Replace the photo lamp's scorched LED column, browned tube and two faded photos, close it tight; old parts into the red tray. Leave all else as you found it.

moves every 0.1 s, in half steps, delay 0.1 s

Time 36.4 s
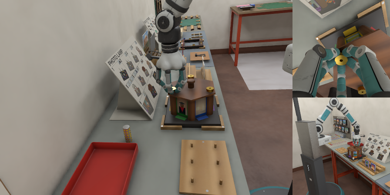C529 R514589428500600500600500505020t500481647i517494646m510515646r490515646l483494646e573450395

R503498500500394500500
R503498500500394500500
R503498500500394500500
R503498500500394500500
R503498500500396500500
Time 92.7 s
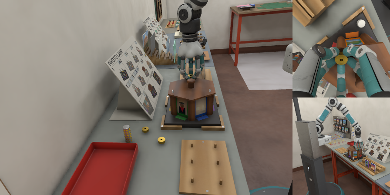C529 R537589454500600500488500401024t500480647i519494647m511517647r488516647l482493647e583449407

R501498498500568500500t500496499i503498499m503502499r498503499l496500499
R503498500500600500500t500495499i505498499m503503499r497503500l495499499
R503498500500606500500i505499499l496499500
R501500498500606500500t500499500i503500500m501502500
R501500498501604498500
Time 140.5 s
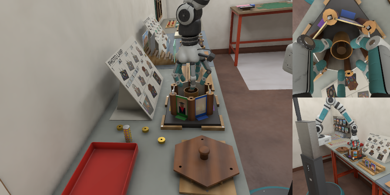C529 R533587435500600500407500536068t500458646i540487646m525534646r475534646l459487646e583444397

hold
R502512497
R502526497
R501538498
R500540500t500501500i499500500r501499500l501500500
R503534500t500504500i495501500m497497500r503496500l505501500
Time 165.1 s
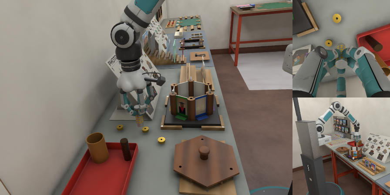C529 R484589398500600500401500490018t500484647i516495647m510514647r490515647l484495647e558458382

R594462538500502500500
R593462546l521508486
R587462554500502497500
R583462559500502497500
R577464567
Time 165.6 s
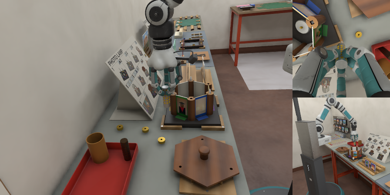C529 R509578410500600500400500491018t500484647i516495647m510514647r490515647l484495647e577444385

R572468571500502500500
R563480569
R556494562501502498500
R546518552
R536540542501502498500
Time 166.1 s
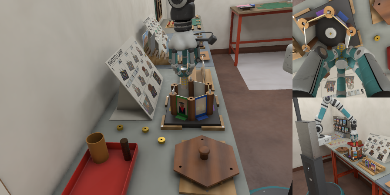C529 R527572428500600500400500493018t500484647i516495647m510514647r490515647l484495647e589439388

R526562529
R517574518500502500500
R508566506
R502544501
R501520498
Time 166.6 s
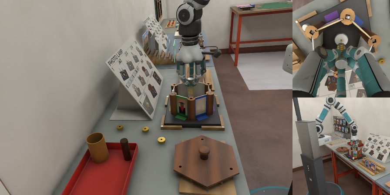C529 R533588435500600499400500495018t500484647i516495647m510514647r490515647l484495647e582445397

R503506500
hold
hold
R501510498
R502522497503502500500
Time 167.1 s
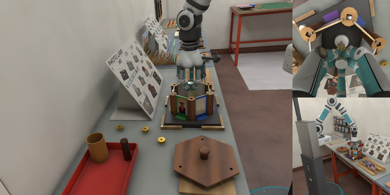C529 R533591435500600500400500494018t500484647i516495647m510514647r490515647l484495647e581446399

R502526497
R501522498
R502516501
R502512501
hold
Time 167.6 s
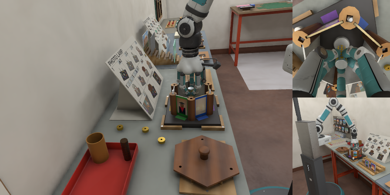C529 R533597434501600501400501495018t500484647i515495647m510514647r490515647l484495647e577449401

hold
R503498500
hold
Rt500519488i475508483m483477481r516477482l525509483
R501504498t500522485i471509478m481473476r519474477l529511478
R501508498t500523485r519473477
R502510501i470509477l530511477
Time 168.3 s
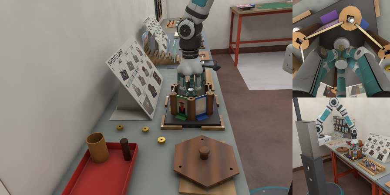C529 R533599434500600501400500495018t500484646i515495646m510514647r490514647l484495646e576450401

R503514500
R503518500
R502522501m481473476r519473476l530509477
hold
hold
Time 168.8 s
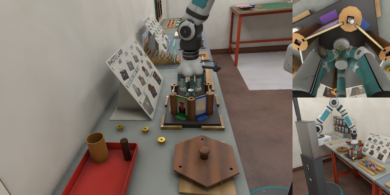C529 R533600434500600501400500495017t500485646i515495646m510514646r490514646l484495646e576450402

R502514501
R502506501
R502500501
R502494501
hold
R502494501
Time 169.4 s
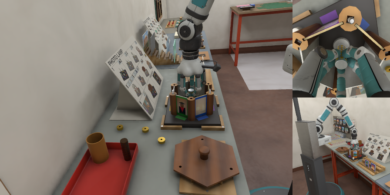C529 R533599434500600501400501495017t500484646i515495646m510514647r490514646l484495646e576450401

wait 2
Rt500512493i484505490m489485490r511485490l517505490
Rt500501500i499500500m500499500r500499500l501500500
Rt500499500i501500500m500501500r500501500l499500500
hold
Rt500500499i500500499m500500499r500500499l500500499
Rt500500499m500500499r499500499l499500499
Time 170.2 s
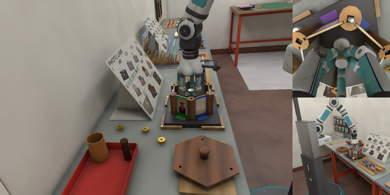C529 R533599434500600501400500495022t500482647i518494647m512516648r489516647l482494647e576450401

Rt500495499i503499499m502503499r497503499l496499499
Rt500491499i507497499m504506499r495507499l492498500
Rt500490500i510496499m505508499r495507500l492497501
Rt500494500i507498500m503505500r497504501l494498501
Ri503499501
hold
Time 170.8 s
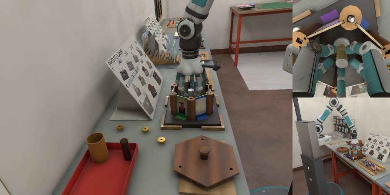C529 R533599435500600501400500495039t500472646i526491646m516522646r484522646l475492647e577450401

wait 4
R501500498
hold
hold
hold
R503482500
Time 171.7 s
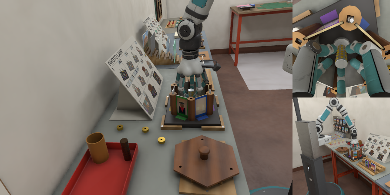C529 R533599434500600501400500495040t500472646i527491647m516523646r484522647l473491647e576450401

R501462498
R501438498
R501422498
R503418500
R503426500
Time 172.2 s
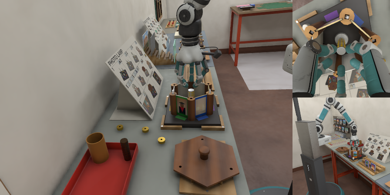C529 R533585434500600501400500495040t500472646i527491647m516523646r484522647l473491647e583444396

R503444500
R500464500
R500482500
hold
hold
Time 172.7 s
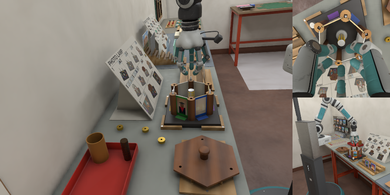C529 R533574434500600501400500495040t500472646i527491647m516523646r484522647l473491647e591439391

hold
B499498500
B498494500
B496487500
B493480500
B491473500
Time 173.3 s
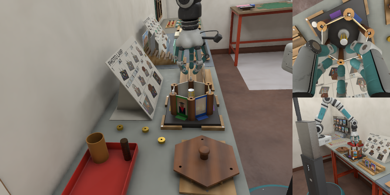C529 R534574437500600501400501495040t500472646i527491647m516523646r484522647l473491647e591439393

B489467500
B487461500
B485457500
B484453500
B483450500
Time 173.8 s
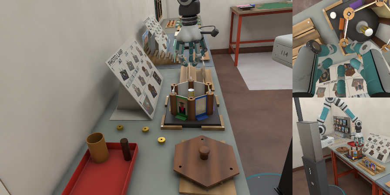C529 R538574459500600501400501495040t500472646i527491647m516523646r484522647l473491647e595439413

B483447500
B482445499
B481444499
B481444500
R503498500 B482445500
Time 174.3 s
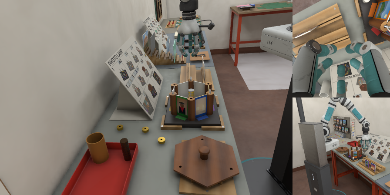C529 R543574490500600501400500496040t500472646i527491647m516523646r484522647l473491647e600439443

B482447500
B483450500
B484453500
B486457500
B488462500
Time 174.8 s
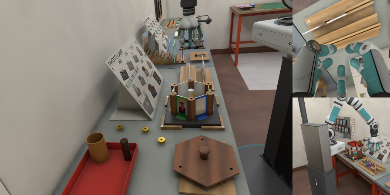C529 R549574519500600501400500496040t500472646i527491647m516523646r484522647l473491647e605439473

B489468500
B491474500
B493480500
B496487500
B498494500
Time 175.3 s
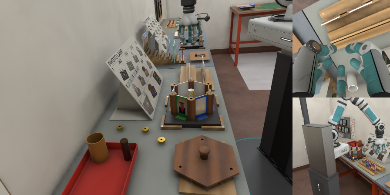C529 R552574535500600501400500495040t500472646i527491647m516523646r484522647l473491647e609439491

hold
hold
hold
hold
R481502508t500499501i501500500m501501500r499501500l499500500
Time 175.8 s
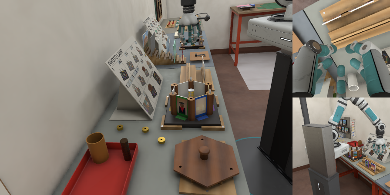C529 R551574535500600501400500495040t500472646i527491647m516523646r484522647l473491647e609439491

R458508516t500496501i504499500m503503500r497504500l496499500
R432514524t500492500i508498500m505506500r495507500l492498500
R415516531t500490500i510497500m506508500r494509500l490497500
R405518534t500489500i511496500m507510500r493509500l489496500
R404518536t500490500i510496500m506509500r494508500l490496500
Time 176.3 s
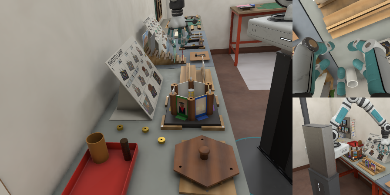C529 R535577541501600501400501495057t500463647i534489647m521529646r479529647l466489647e599445497

R405518534t500494500m504506500
R405518534i504499500l496499500
R405518534
R407516535
R407516535500500503500
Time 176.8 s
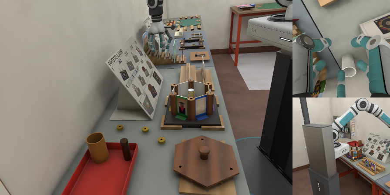C529 R508583551501600500400501496073t500455647i543486647m526536647r474536647l457486647e582462505

R406516532
R413518530
R422520527500500503500
R444522521
R469524512
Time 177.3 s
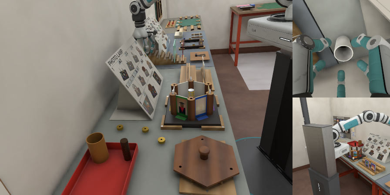C529 R485589559501600500400501495073t500455647i543486647m526536647r474536647l457486647e568487511

R488514503
hold
R501498498
hold
hold
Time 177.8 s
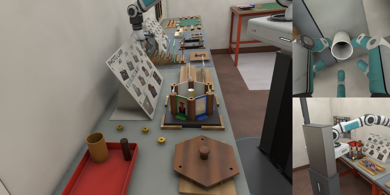C529 R482592560500600500400500495073t500455647i543486647m526536647r474536647l457486647e565495512

R501508498
R500522497
R500536497
R501542498t500502500i498500500m500499500r501498500l502500500
R501536498t500505500i495501500m497496500r503496500l505501500
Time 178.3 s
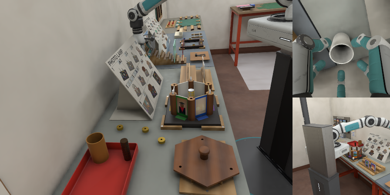C529 R481598560500600500400500495073t500455647i543486647m526536647r474536647l457486647e564498512

R501522498t500508500i492503500m495494500r505493500l508503500
R502510497t500510500i490503500m494492500r506491500l510503500
Rt500511500i489504500m493491500r507490500l511504500
R503498500t500506500i495502500m494491500r504495500l506502500
Rt500502499i498501499m500499500r502498499l502501499
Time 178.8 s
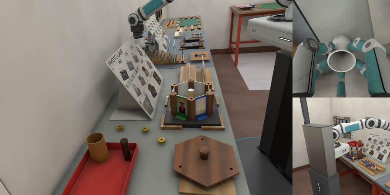C529 R481603560500600500400500495053t500466647i533489648m520529647r479528648l467489647e564502513

Rt500505497i492502497m497495497r505493496l507502497
Rt500510496i487504495m493490495r509488494l513504495
Rt500513495i483505493m490486493r511485492l516505493
Ri483505493
Rr510486493
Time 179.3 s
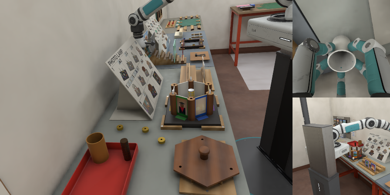C529 R481603560500600500400500495051t500467647i533490647m520528646r480527647l469490646e564502513

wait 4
R502494497
hold
R502496497
hold
hold
R502472497
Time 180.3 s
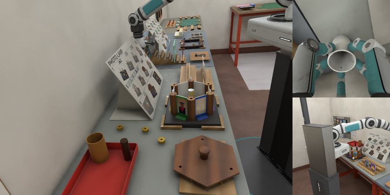C529 R481603560500600500400500495051t500467647i533490647m520528646r480527647l469490646e564502513

R502444497
R504414495
R506398492
R508390486
R511392478498500499500
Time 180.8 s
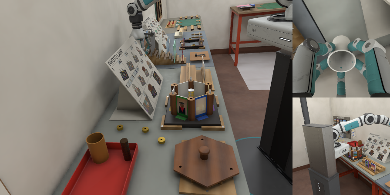C529 R482586559500600500400500496051t500467647i533490647m520528646r480527647l469490646e566491511

R513398472
R515408466
R518420459
R522428454
R524438448
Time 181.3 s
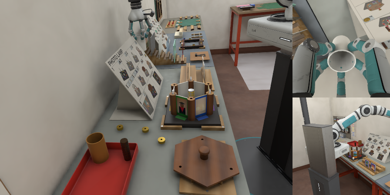C529 R485561552500600500400500495051t500467647i533490647m520528646r480527647l469490646e572473505

R527448440
R531460431
R536470422
R537482413
R539494407
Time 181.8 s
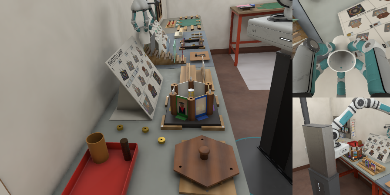C529 R492549534500600500400500496051t500467647i533490647m520528646r480527647l469490646e582457494

R542506404
R544512401i482504493r510487494l514504494
R545516399
R545516399
R545516399
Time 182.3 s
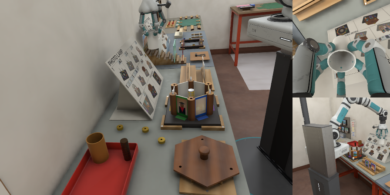C529 R503551508500600500400500496051t500467647i533489647m520527646r481527647l469490646e592445482

R544516401
R544516401
R545516399
R545514399
R544514401
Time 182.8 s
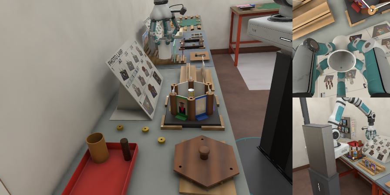C529 R515556480500600500400500496051t500467647i533489647m520527646r481527647l469490646e601439472

R544516401
R544518401
R544516401
R543516402
R540526410
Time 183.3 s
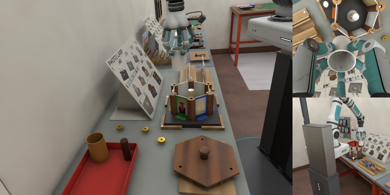C529 R526560452500600500400500496051t500467647i533489647m520527646r481527647l469490646e607437464

R536534422
R524538451
R511536478
R504520495
hold
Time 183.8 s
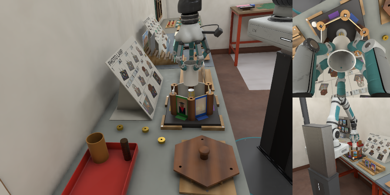C529 R533570434500600500400500495051t500467647i533489647m520527646r481527647l469490646e605438458

hold
R502498504
hold
hold
R501500506
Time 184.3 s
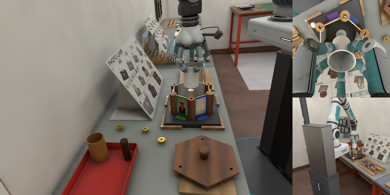C529 R533571434500600500400500496051t500467647i533489647m520527646r481527647l469490646e604438458

hold
R501500506
hold
hold
R502518501500502500500r509487494l514503494
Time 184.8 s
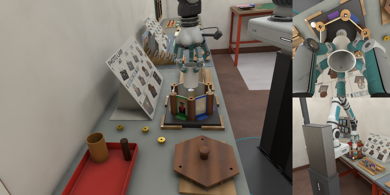C529 R533571435500600500400500496051t500467647i533489647m520527646r481527647l469490646e604439458

R503540502
R503558502
R502564501502500501500
R502568501
R502566504
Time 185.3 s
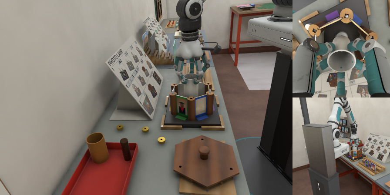C529 R533585434500600501400500496051t500467647i533489647m520527646r480527647l469489646e596443455

R502554504
R502538504
R502524501
R502516501
R502508501
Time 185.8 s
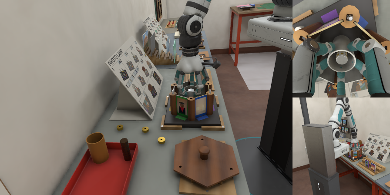C529 R533597435500600501400500496051t500467647i532489647m520527646r480527647l469489646e587449452

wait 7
Rt500506498i491502497m495493497r505494498l507502498
Rt500501500i499500500m500499500r500499500l501500500
Rt500499500i501500500m500501500r500501500l499500500
Rm501501500r500501500
Rt500499500i501500500l499500500
Ri501499500m501501500r499501500
Rt500495500i504498500m503504500r497504500l495498500
Rt500493499i506498499m504505499r496506499l494498499
